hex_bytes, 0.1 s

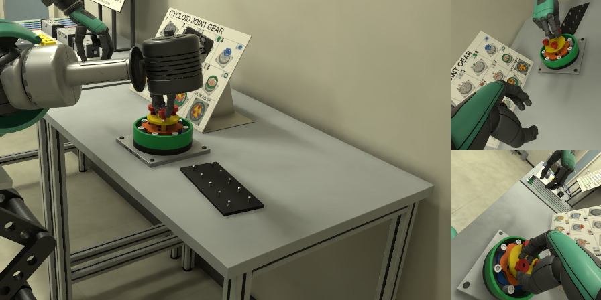R -119 502 1325, 0 100 2, -58 -2 81, 18, tips 15 30 124, 24 63 125, 5 62 126, -10 43 56, -22 42 51. L -339 447 1547, 0 100 0, -100 0 10, 36, tips 15 -21 125, 24 -72 126, 6 -72 125, -10 -40 66, -21 -39 59. Base. Camera 1469, 3 41 91, 100 -7 0

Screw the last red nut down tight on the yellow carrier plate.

8007FE812800800800F888008008008008008008008008008008008008008008008008008008008008009F0800800800800800800800800800800800800800800800800800800
